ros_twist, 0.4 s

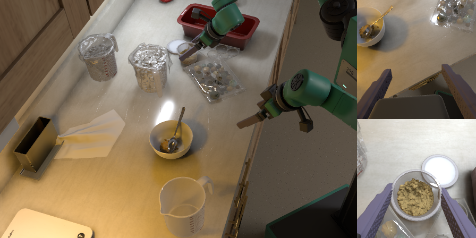R 337 -583 42, 42 -52 -74, -78 -62 0, 70. L 357 -156 136, 22 -56 -80, -93 -38 1, 80. Camera 812 473 990, -24 -62 -75, -90 44 -7

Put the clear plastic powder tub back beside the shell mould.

right_twist: {linear: {x: 0.001, y: 0.000, z: -0.005}, angular: {x: 0.00, y: 0.00, z: 0.00}}
right_gripper: {position: 0.068}
left_twist: {linear: {x: 0.000, y: 0.000, z: 0.000}, angular: {x: 0.00, y: 0.00, z: 0.00}}
left_gripper: {position: 0.080}
